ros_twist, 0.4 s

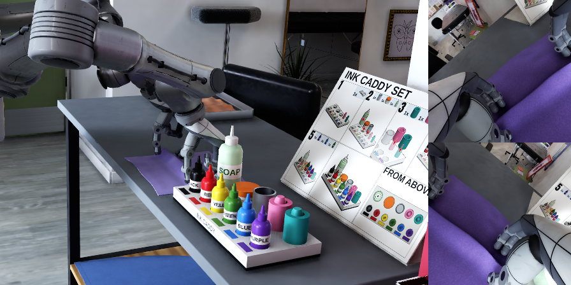R 426 -491 21, -17 2 -99, 97 -15 -17, 40, tips 14 23 134, 26 80 135, 7 78 135, -11 43 71. L 463 -307 22, -16 4 -99, -95 25 16, 40, tips 14 -23 134, 26 -80 136, 7 -78 135, -11 -44 72. Base. Camera -344 -1547 525, 58 76 -31, 81 -59 6

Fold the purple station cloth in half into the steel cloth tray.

right_twist: {linear: {x: 0.000, y: -0.001, z: 0.006}, angular: {x: -0.01, y: -0.07, z: 0.00}}
right_gripper: {position: 0.038}
right_thumb: {thumb_x: 0.000, thumb_y: 0.000, thumb_z: 0.000}
right_index: {index_x: 0.000, index_y: -0.003, index_z: 0.000}
right_middle: {middle_x: 0.000, middle_y: 0.000, middle_z: 0.000}
right_ring: {ring_x: 0.000, ring_y: 0.000, ring_z: 0.000}
left_twist: {linear: {x: 0.001, y: -0.001, z: 0.008}, angular: {x: -0.01, y: -0.07, z: 0.01}}
left_gripper: {position: 0.037}
left_thumb: {thumb_x: 0.000, thumb_y: 0.000, thumb_z: 0.000}
left_index: {index_x: -0.001, index_y: 0.002, index_z: -0.001}
left_middle: {middle_x: 0.000, middle_y: 0.000, middle_z: 0.000}
left_ring: {ring_x: 0.000, ring_y: 0.000, ring_z: 0.000}
cmd_vel: {linear: {x: 0.000, y: 0.000}, angular: {z: 0.000}}
